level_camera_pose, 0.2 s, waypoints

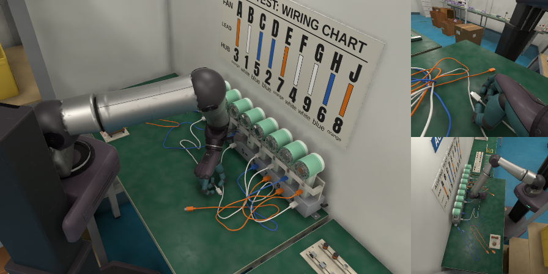R 50 904 766, 31 91 -28, -67 0 -74, 13, tips 17 27 106, 17 67 107, 7 43 74, -10 40 66, -22 39 59. Base. Camera 901, 1 66 75, 100 -1 0
R513726442531591472433500426013t500500500i500500500m500500500r500500500l500500500 B500500500

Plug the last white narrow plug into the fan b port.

R514726440531591472433500426014t501500501m500500499l501500499
